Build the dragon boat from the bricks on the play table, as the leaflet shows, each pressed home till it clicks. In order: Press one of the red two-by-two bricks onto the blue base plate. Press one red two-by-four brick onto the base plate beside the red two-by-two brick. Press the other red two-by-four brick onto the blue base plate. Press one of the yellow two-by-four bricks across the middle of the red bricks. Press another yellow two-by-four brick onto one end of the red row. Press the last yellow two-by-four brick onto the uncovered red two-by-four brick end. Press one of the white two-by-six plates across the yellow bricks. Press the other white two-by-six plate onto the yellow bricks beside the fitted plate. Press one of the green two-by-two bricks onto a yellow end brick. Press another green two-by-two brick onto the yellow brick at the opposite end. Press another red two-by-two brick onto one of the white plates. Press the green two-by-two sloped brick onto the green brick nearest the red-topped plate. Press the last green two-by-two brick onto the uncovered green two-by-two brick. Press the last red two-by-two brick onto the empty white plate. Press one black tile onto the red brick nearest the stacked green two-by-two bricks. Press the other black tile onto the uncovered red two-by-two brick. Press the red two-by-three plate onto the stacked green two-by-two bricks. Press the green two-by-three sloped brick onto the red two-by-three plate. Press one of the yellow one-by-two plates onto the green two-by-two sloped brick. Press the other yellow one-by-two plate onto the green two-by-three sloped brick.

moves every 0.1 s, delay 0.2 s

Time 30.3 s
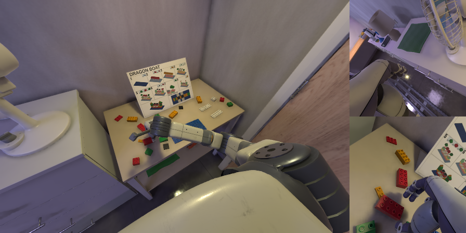C548 R468634336493600500453497588050t515514624i524579626m506579625r490540566l479539559e561617314 L414519259499600494600502504096t515512623i521394624m504394625r487393622l472396602e404481190 E471548

R493503499
R496504499500500501500
hold
R499501500
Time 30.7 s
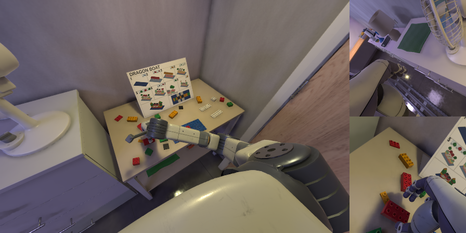C548 R464635335491600501452495588050t515514624i524579626m506579625r490540566l479539559e558618313 L414519259499600494600502504096t515512623i521394624m504394625r487393622l472396602e404481190 E471548

hold
hold
R500510499t500504500i500497500m500498500
R501519499t500507500i500495500m500495500
R501520499i500494500
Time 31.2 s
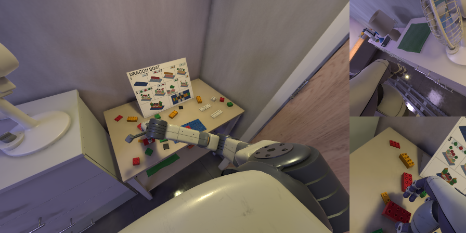C548 R463636335491600500453495588050t515514624i524579626m506579625r490540566l479539559e558619313 L414519259499600494600502504096t515512623i521394624m504394625r487393622l472396602e404481190 E471548

R501513500t500505500i500494500m500495500
R500506500t500504500i500494500m500495500
Rt500504500i500494500m500495500
Rt500504500i500494500m500495500
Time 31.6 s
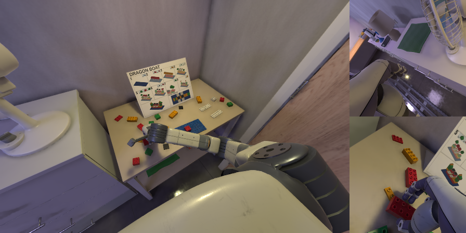C548 R464642335491600500453496588036t515522624i524572626m506573625r490540566l479539559e560620311 L414519259499600494600502504096t515512623i521394624m504394625r487393622l472396602e404481190 E471548

Rt500504500i499494500m500495500
Rt500499500i499499500m500495500
Rt500505499i499496499m500498499
Rt501516496i499492498m500495498r500500498l500501499
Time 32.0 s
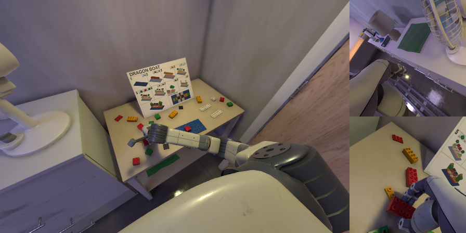C548 R464643335491600500453495588029t515524625i524567626m506568626r490540566l479539559e560620310 L414519259499600494600502504096t515512623i521394624m504394625r487393622l472396602e404481190 E471548

Rt502526492i499488496m499492496r500500497l500500497
Rt503527491i498487496m499489496l501500497
Rt503527492i498486496m499488496r500500497l501501497
Rt503526492i498485496r500500497l501501497
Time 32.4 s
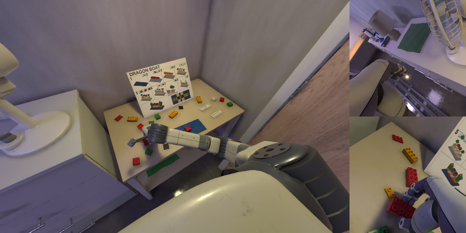C548 R464643335491600500453495588026t515525624i524566626m506567625r490540564l479539557e560620310 L414519259499600494600502504096t515512623i521394624m504394625r487393622l472396602e404481190 E471548

R501495501
R503486501m500488495r500500497l500500498e501495507
R513480505e508491510
R529479509500501498500r500501497l500500498e523487510
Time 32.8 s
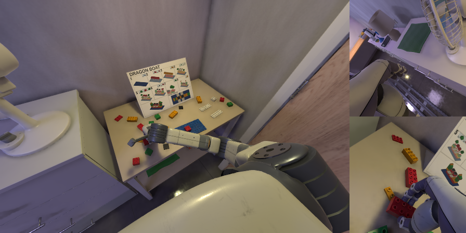C548 R464641335491600500453495588026t515526624i524566626m506567625r490540561l479540554e560620311 L414519259499600494600502504096t515512623i521394624m504394625r487393622l472396602e404481190 E471548

R544483514500501497500
R551488516500501497500
R553495516500500497500r500501498l500501499
R554499517499500496500
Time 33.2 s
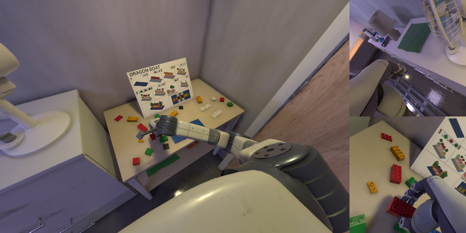C548 R477634339493600501454496588026t515526624i524566626m506567625r490541558l479540552e568615314 L414519259499600494600502504096t515512623i521394624m504394625r487393622l472396602e404481190 E471548

R552502516499500496500
R548506515500501497500r499501499l500501499
R538511511500501498500
R525514508500501498500
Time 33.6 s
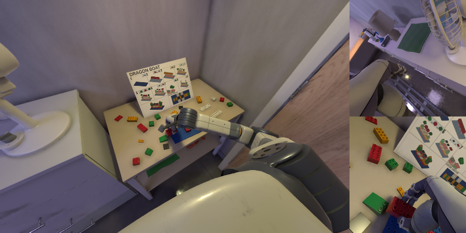C548 R498633346498600500454499589026t515526624i524566626m506567625r490542556l478541551e589605312 L414519259499600494600502504096t515512623i521394624m504394625r487393622l472396602e404481190 E471548

R513512505
R505507502
hold
hold
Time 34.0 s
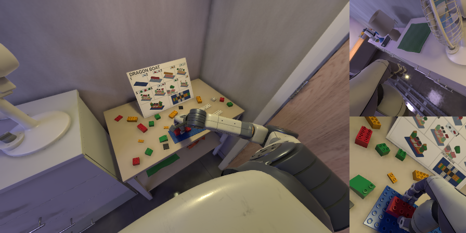C548 R507638348500600500455500589026t515526624i524566626m506567625r489542556l478542550e600598309 L414519259499600494600502504096t515512623i521394624m504394625r487393622l472396602e404481190 E471548

hold
R501503501500502500500
R503506502500503500500
R505507502
R505505502500501500500
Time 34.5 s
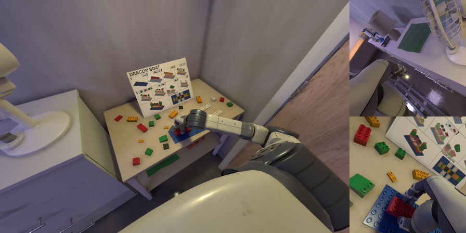C548 R508639349500600500456500590026t515526624i524566626m506567625r489542556l478542550e600598309 L414519259499600494600502504096t515512623i521394624m504394625r487393622l472396602e404481190 E471548

R503503502
R500502502
R500501501
Re501497502
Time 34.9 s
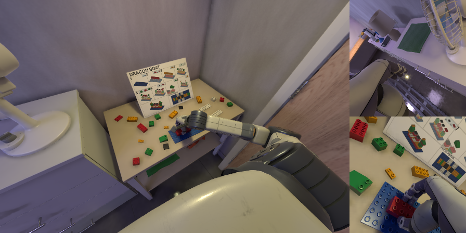C548 R509641350500600500457500590026t515526624i524566626m506567625r489542556l478542550e601598308 L414519259499600494600502504096t515512623i521394624m504394625r487393622l472396602e404481190 E471548

R501501498
R501501498
hold
R500502500
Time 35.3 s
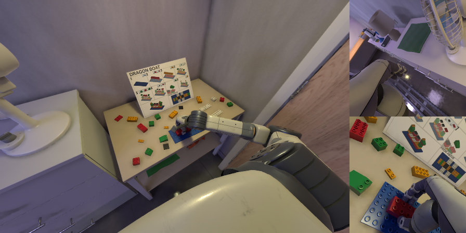C548 R510641349500600500457500590026t515526624i524566626m506567625r489542556l478542550e602597308 L414519259499600494600502504096t515512623i521394624m504394625r487393622l472396602e404481190 E471548

R499503501
R500505501
hold
hold
hold
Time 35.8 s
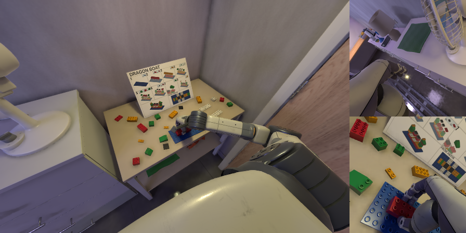C548 R509641350500600500457500590026t515525624i524566626m506567625r489542556l478542550e602597308 L414519259499600494600502504096t515512623i521394624m504394625r487393622l472396602e404481190 E471548

R500507500t505537485i497481493m499484493l500500501
R501510499t506539483i497479492m499482492r500501500
R502514499t506540483
R502518499
R502517499t505539482l501500500
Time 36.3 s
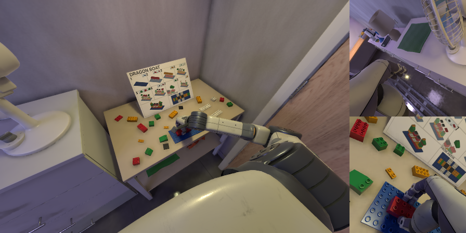C548 R509642350499600501457499590025t514526624i524566626m506566625r490543556l478542551e602598308 L414519259499600494600502504096t515512623i521394624m504394625r487393622l472396602e404481190 E471548

Rt505540482
R501509499
R501505499
R501504500
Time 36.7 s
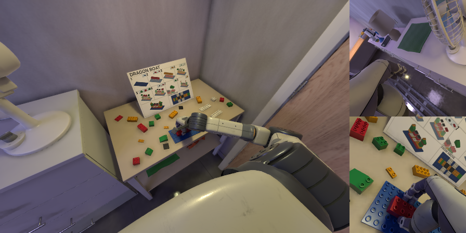C548 R510643350499600502457498590025t514526624i524565625m506566624r490543556l478542551e602598308 L414519259499600494600502504096t515512623i521394624m504394625r487393622l472396602e404481191 E471548

hold
hold
R501504499t504531489i498484495m499487495
R501502500t501511498i499494499m500495499
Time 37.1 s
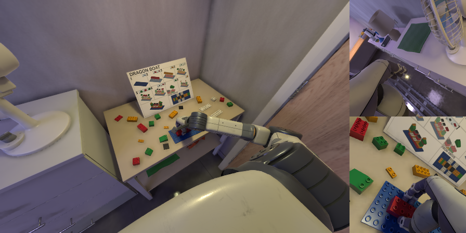C548 R510642350499600501457499590025t514526624i524565625m506566624r490543556l478542551e602598308 L414519259499600494600502504096t515512623i521394624m504394625r487393622l472396602e404481190 E471548

Rt500499500i500501500m500501500
R501501500t500497500i500503500m500503500
R500500499t500496500i500505500m500505500
R500497500t500491499i500511499m500511500r500498503l501498502
R498489500500501500500t500493500i500509500r500499503l501497503
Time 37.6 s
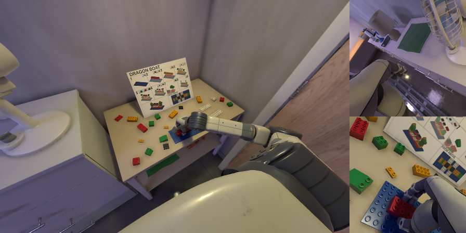C548 R510642349500600500457500590030t515523624i524567626m506568625r490543556l478542551e602598307 L414519259499600494600502504096t515512623i521394624m504394625r487393622l472396602e404481190 E471548

R496481501500503500500t501496500i500505500m500504501r500498506l500499504
R485481502500508500500t501500500r500499504l500499503
R474485504500514500500
R466490505500518500500t500501500m500499500r500500502l500500502
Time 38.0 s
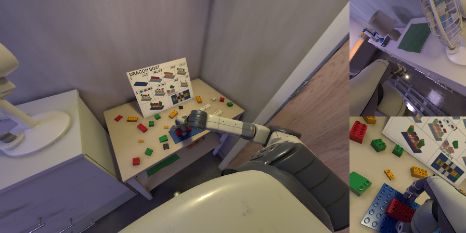C548 R509638349500600500459500591047t514516624i524577625m506578625r490541560l479539554e601598309 L414519259499600494600502504096t515512623i521394624m504394625r487393622l472396602e404481190 E471548

R464494506500519500500r500500502l501500502
R463497505500520500500r500500502
R463498505500520500500r500500502l501500502
R464499505500520499500r500500502e440512509
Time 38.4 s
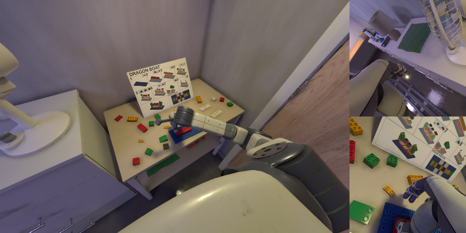C548 R497634351500600500480500598045t515517624i524577626m506577626r490541563l478539557e582610313 L414519259499600494600502504096t515512623i521394624m504394625r487393622l472396602e404481190 E471548

R464500505500520499500l500500502e443507508
R464500505500520500500e444504505
R462500504500518501500e455483522
R466501503500516500500e471454545
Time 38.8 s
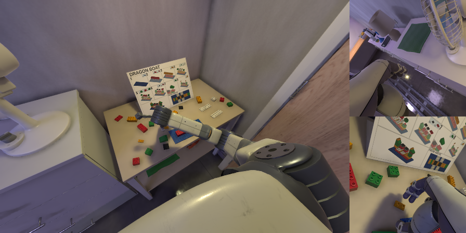C548 R482633353500600500509500600045t515517624i524577626m506576626r490541565l479539559e557616317 L414519259499600494600502504096t515512623i521394624m504394625r487393622l472396602e404481190 E471548

R475501505501515499500e479446547
R479502506500515500500e475454533
R473503505499516501500e465465519
R468503505499518500500e456469511
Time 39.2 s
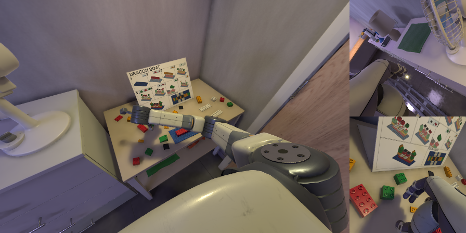C548 R469634355500600501532499595045t515517624i524577626m506576626r490541566l479539560e542602330 L414519259499600494600502504096t515512623i521394624m504394625r487393622l472396602e404481190 E471548

R467504504500518500500e454477502
R470504504500516500500e459484496
R477505503500512500500e468488495
R484505502500509500500e476489497
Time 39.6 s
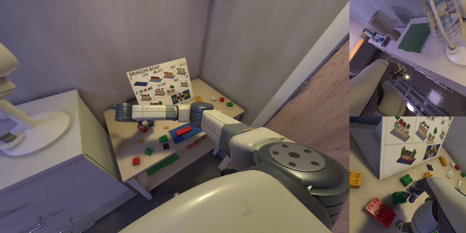C548 R457635357500600500554500584045t515517624i524577626m506576626r490541566l479539560e526590335 L414519259499600494600502504096t515512623i521394624m504394625r487393622l472396602e404481190 E471548

R492503501500505500500
R497501501
hold
hold
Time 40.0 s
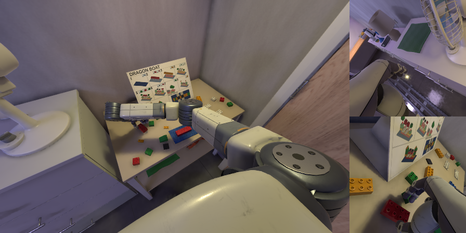C548 R450637358501600500565500576045t515517624i524577626m506576626r490541566l479539560e516586333 L414519259499600494600502504096t515512623i521394624m504394625r487393622l472396602e404481190 E471548

hold
R500502500
R499504500e500496501
R499508500e500496501
R500510500e500496501
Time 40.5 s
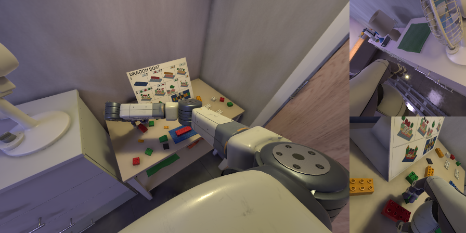C548 R450637358500600500565500576045t515517624i524577626m506576626r490541566l479539560e516586333 L414519259499600494600502504096t515512623i521394624m504394625r487393622l472396602e404481190 E471548

R500512500
R500511500
R500508500
R500503500
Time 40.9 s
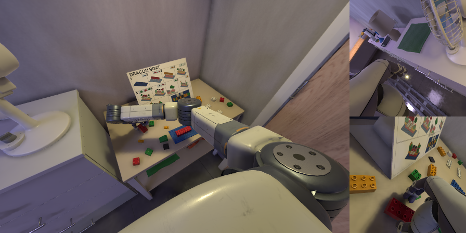C548 R450642358500600500565500576045t515517624i524577626m506576626r490541566l479539560e515585333 L414519259499600494600502504096t515512623i521394624m504394625r487393622l472396602e404481190 E471548

hold
hold
R500501500t500505500i500495500m500495500
R500503500
Ri500495500m500495500
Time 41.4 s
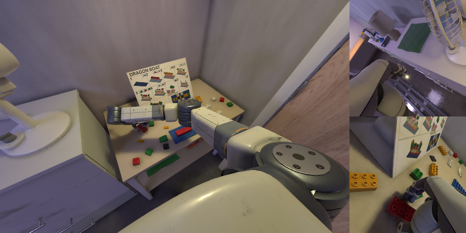C548 R450643358500600500565500576045t515517624i524577626m506576626r490541566l479539560e515586333 L414519259499600494600502504096t515512623i521394624m504394625r487393622l472396602e404481190 E471548

Rt500504500i500494500m500495500
Ri500495500m500495500
Rt500503500i500494500m500495500
Rt500501500i500494500m500494500
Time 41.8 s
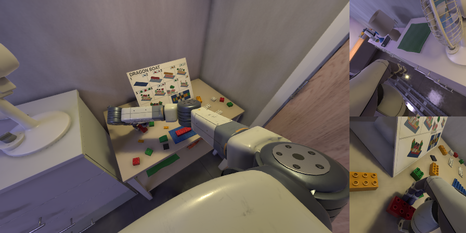C548 R450644358500600500565500576032t515522624i524569626m506569626r490541566l479539560e515586333 L414519259499600494600502504096t515512623i521394624m504394625r487393622l472396602e404481190 E471548

Rt500503499i499498499m500498499
Rt501514497i499494498m500495497r500500498l500500498
Rt502525494i498491497m500491496r500500497l501500497
Rt502526492i499489496m499489495
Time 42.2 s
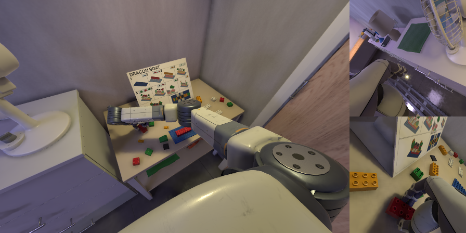C548 R450644358500600500565500576029t515522624i524566625m506566626r490541566l478539560e515586333 L414519259499600494600502504096t515512623i521394624m504394625r487393622l472396602e404481190 E471548

R502495500t502526492i498487496m499488495r500500497l501501497
R504486500500498501500m499487495r500500497e507491508
R513477501500494501500l501501498e519479517
R527471502500488500500r500500497l500500498e536465526
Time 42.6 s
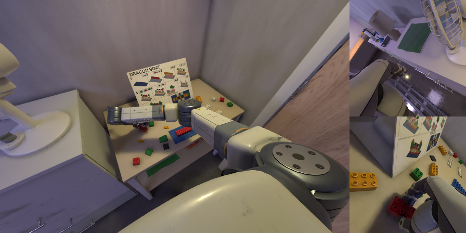C548 R450642358500600500565500576026t515525624i523566625m506566625r490541562l479539556e515586333 L414519259499600494600502504096t515512623i521394624m504394625r487393622l472396602e404481190 E471548

R541471502500484500500e549458528
R547474502500482500500r500501497l500500498e557465522
R550477502499481500500e563472515
R549480502499480499500
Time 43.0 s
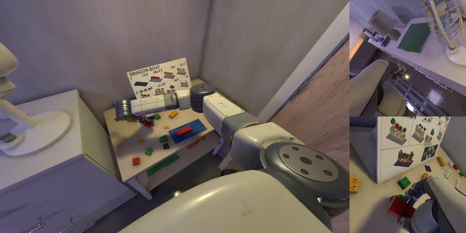C548 R462631358499600501550500586026t515525624i523566625m506566625r490541559l479540554e528574342 L414519259499600494600502504096t515512623i521394624m504394625r487393622l472396602e404481190 E471548

R549481502499480499500r500501498l500501499
R549483502500480500500
R549486502500480500500
R549489502500480500500m500488496r499501499l500501499
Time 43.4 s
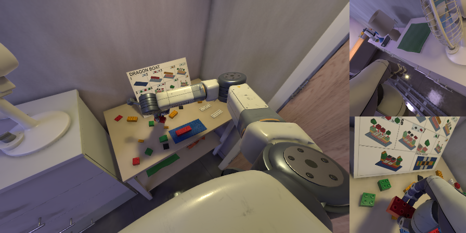C548 R482623359500600500525500597026t515525624i523566625m506566625r490542557l478541552e554564346 L414518259499600494600501504096t515512623i521394624m504394625r487393622l472396602e404481190 E471548

R549491502500480500500
R549494502500480500500
R548498502500480500500
R549503502500480500500
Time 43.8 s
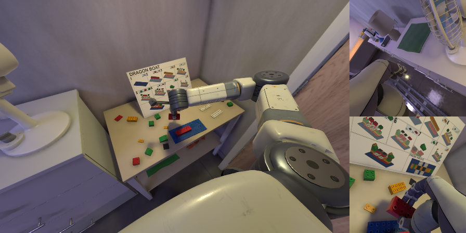C548 R502618360500600500496500600026t515525624i523566625m506566625r490543556l478542551e582559339 L414518259499600494600501504096t515512623i521394624m504394625r487393622l472396602e404481190 E471548

R549510502500481500500
R547519502500481500500
R541529502500483500500
R531537501500488500500
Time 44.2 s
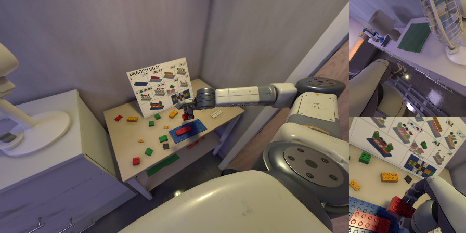C548 R521621361500600500469500595026t515525624i523566625m506566625r489543556l478542551e607556322 L414518259499600494600502504096t515512623i521394624m504394625r487393622l472396602e404481190 E471548

R518537501500493500500
R508531501500496500500
R502520500
hold
